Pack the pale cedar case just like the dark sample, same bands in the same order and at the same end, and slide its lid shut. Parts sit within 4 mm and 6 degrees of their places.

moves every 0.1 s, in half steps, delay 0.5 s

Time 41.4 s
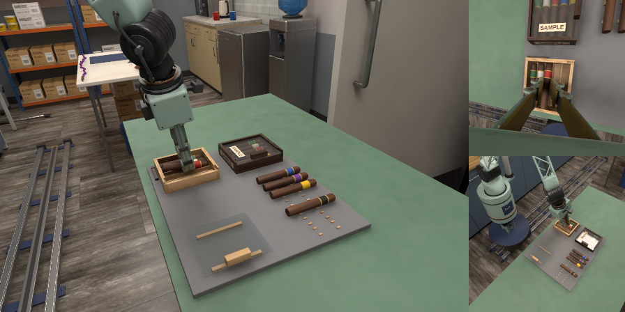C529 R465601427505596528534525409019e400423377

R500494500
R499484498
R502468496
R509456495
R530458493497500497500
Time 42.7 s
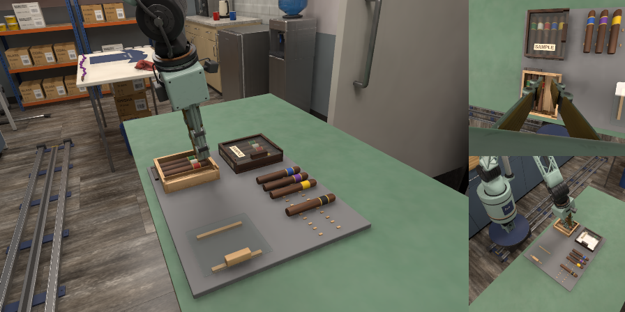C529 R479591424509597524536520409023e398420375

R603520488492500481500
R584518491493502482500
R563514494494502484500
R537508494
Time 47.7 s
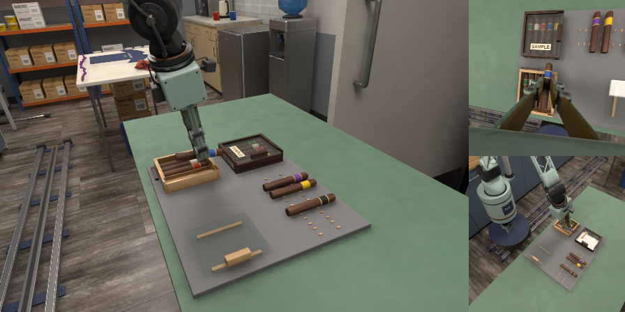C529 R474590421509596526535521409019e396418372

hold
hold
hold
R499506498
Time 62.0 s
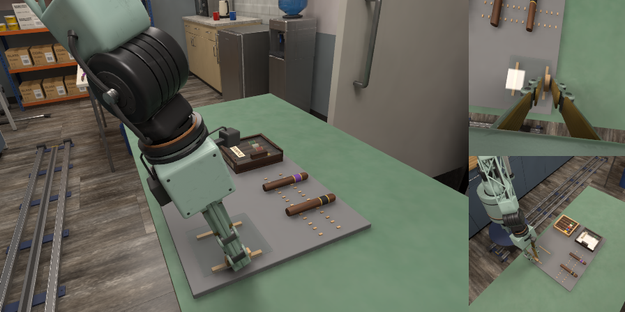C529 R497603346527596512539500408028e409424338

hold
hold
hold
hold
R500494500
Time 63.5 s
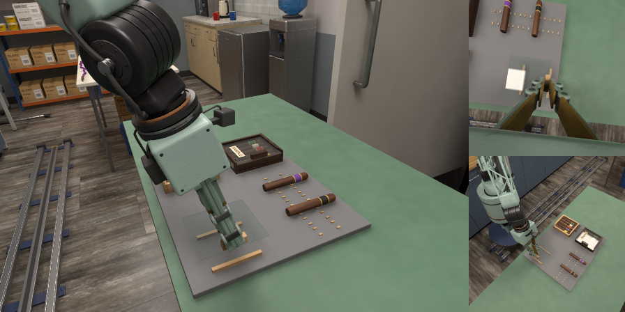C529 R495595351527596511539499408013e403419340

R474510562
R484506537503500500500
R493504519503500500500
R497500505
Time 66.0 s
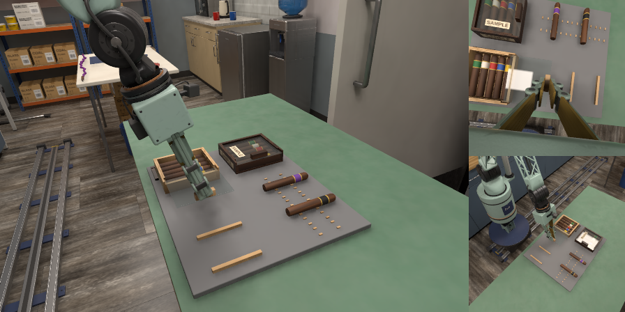C529 R479597389528596509539497408013e395416364

R502500499500500500500
hold
hold
hold
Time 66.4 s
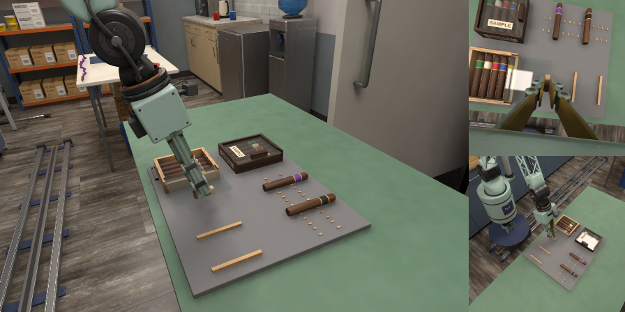C529 R478597390528596509539498408013e394416365

R497500505
R495500512
R488500526
R483500538
R479502547
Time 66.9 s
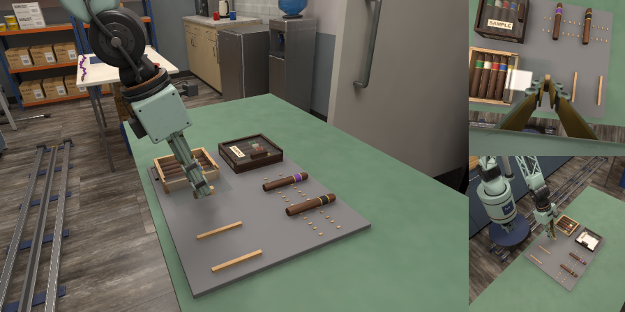C529 R478597390528596509539498408013e395416365

R479502549501500502500
R479502549
R479502549503498500500
R479502547
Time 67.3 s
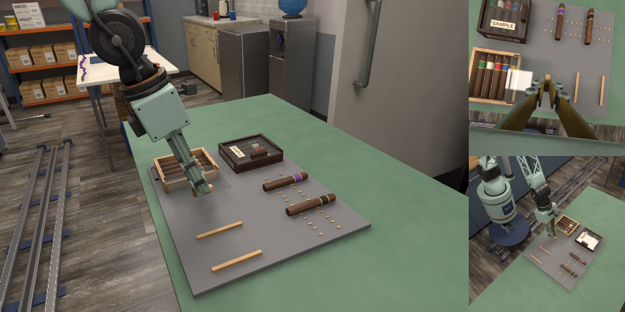C529 R477597393528596509539498408013e394416366

R481502542504500502500
R484502534
R490502525
R492500515
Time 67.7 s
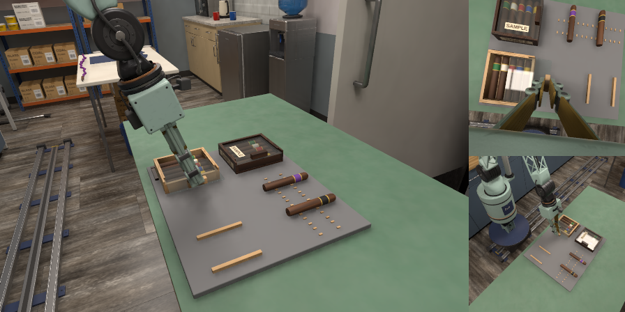C529 R473597403528596510539498408013e392416372

R497500508
hold
hold
R498500501500500500519
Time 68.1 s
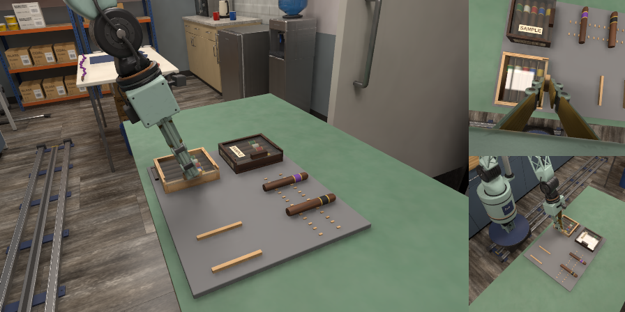C529 R469598412527596511539499408013e390416377

hold
hold
hold
hold
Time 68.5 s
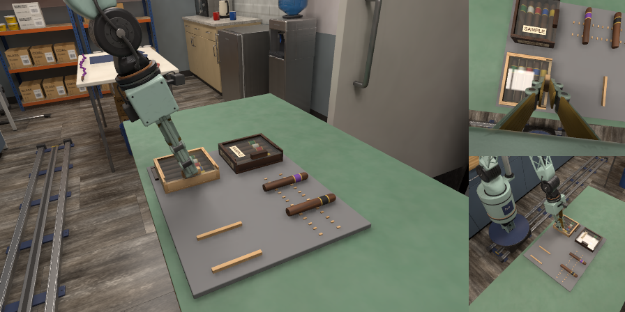C529 R468598414527596511539500408013e390416378

hold
R500498500
R499490498
R497476497
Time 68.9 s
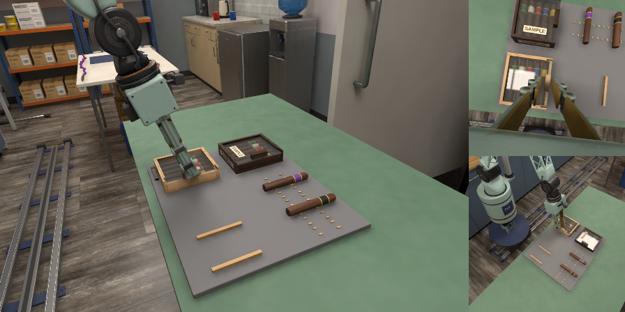C529 R468598414527596511539500408032e390416378

R493456495
R494442487
R494432471
R496430456
R496430446
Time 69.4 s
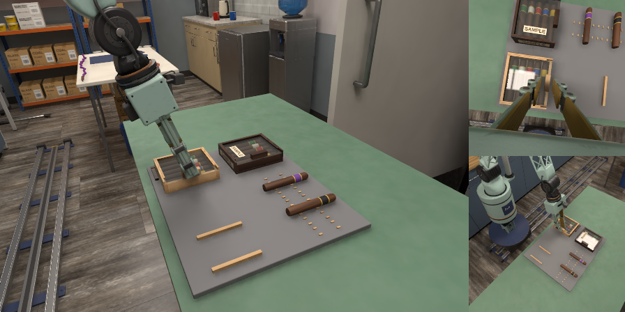C529 R468597414527596511539500408032e389416378

R497434444
R498442449
R499456462
R500474479
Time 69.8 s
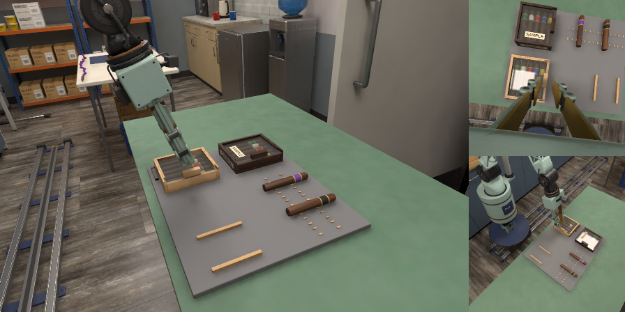C529 R467586410527595511539500408032e380410372

R501490492
R502498496
hold
hold
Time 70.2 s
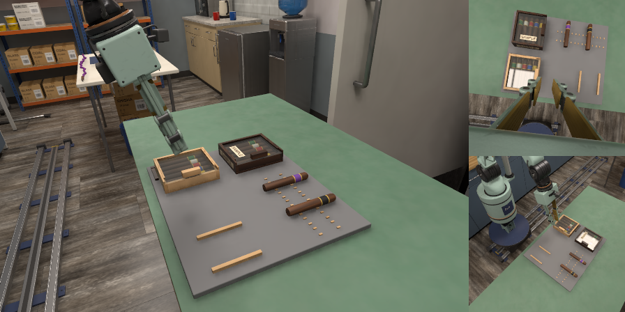C529 R466572399527595512540500408032e369403362

hold
hold
hold
hold
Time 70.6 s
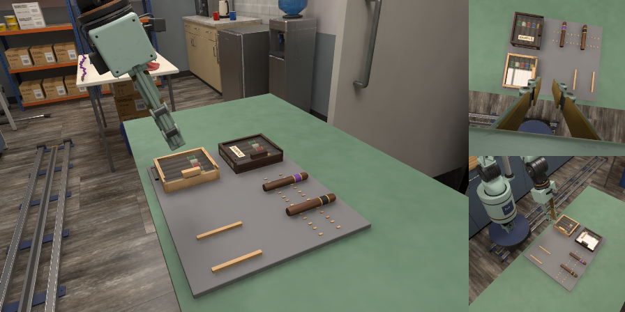C529 R466568396527596512539500408032e366402360

hold
hold
hold
hold
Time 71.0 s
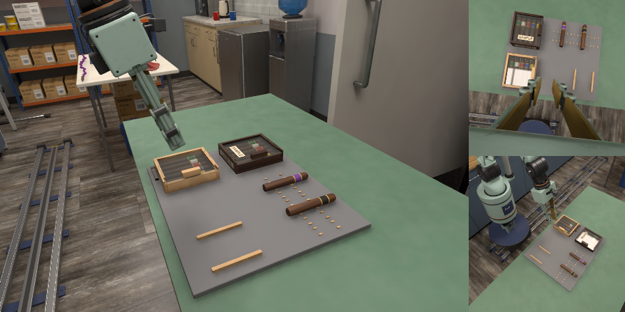C529 R466568396527596511539500408032e366402360

hold
hold
hold
hold
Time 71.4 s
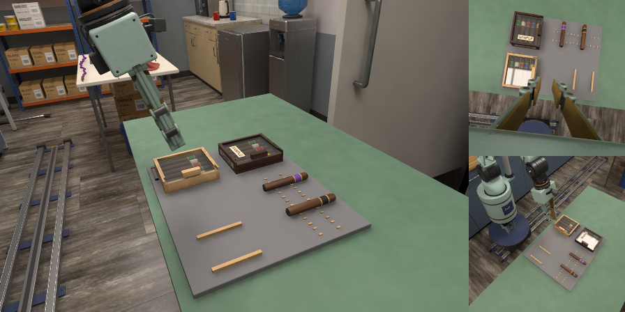C529 R466568396527596511539500408032e366402360

hold
hold
hold
hold
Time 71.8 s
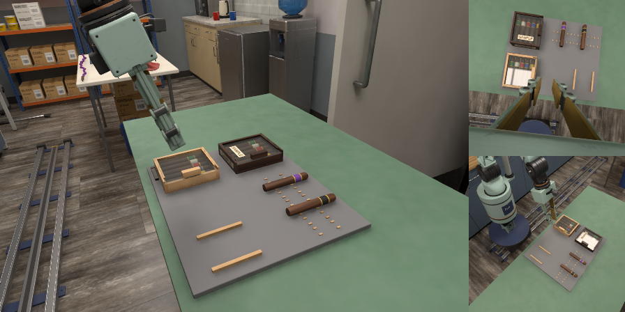C529 R466568396527596511539500408032e366402360

done
